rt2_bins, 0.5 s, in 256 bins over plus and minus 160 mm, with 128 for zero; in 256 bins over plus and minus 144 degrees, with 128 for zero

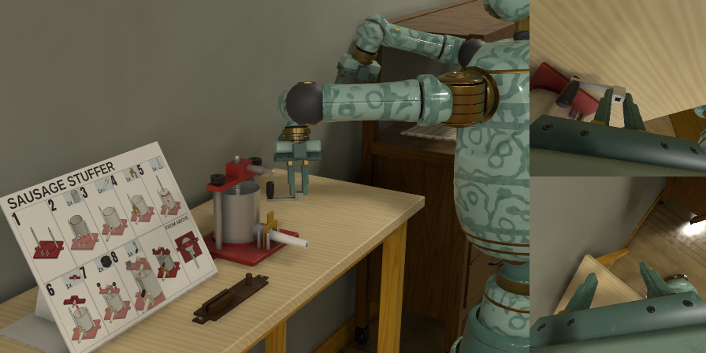R 651 -94 208, 32 11 -94, -43 -87 -25, 71. L 447 317 72, -27 20 -94, -60 -80 0, 19. Base. Camera -858 1684 727, 69 -66 -31, -69 -72 0

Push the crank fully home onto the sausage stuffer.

0 128 128 128 128 128 128 90 126 130 132 127 127 130 254 128 128 128
